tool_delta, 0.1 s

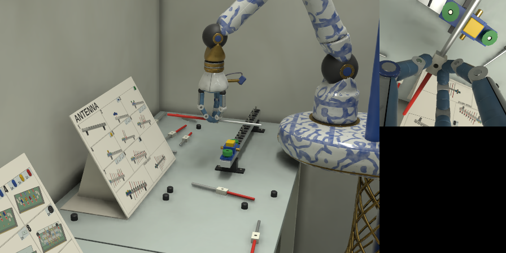R 81 555 1686, 1 100 1, -28 1 -96, 9, tips 0 -25 146, 6 4 146, -5 4 145. Base. Camera 713, 1 33 94, 100 -2 0

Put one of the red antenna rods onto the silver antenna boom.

R533468519500500500499t500516493i482489486m518489486
